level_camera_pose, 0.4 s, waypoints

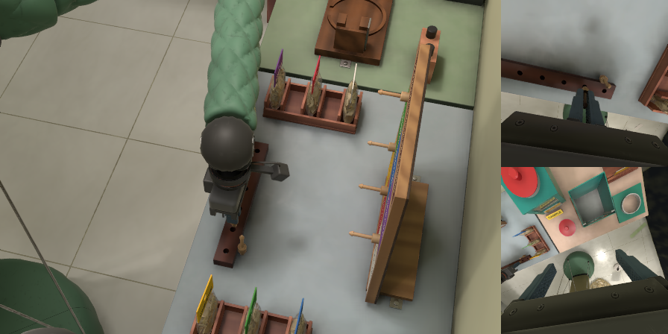R -149 723 172, 0 100 0, -43 0 -90, 110. L -38 1127 700, 2 100 -1, -25 0 -97, 7. Base. Camera 1950, 0 81 58, 100 1 0
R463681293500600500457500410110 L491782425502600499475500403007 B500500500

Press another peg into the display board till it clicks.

L508763425545589489475500403000
